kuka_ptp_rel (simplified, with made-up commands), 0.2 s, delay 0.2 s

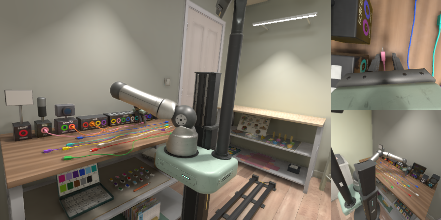R joints 64 74 -76 85 60 56 31, -189 -597 22, -42 -7 -91, -17 99 0, 35. Torso joints 467. Base. Camera 655 490 364, -70 -70 -17, -71 70 6

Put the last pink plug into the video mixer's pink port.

PTP_REL {A1 0.03, A2 0.09, A3 0.09, A4 -0.03, A5 0.06, A6 -0.11, A7 0.03}
GRIP(0.0)
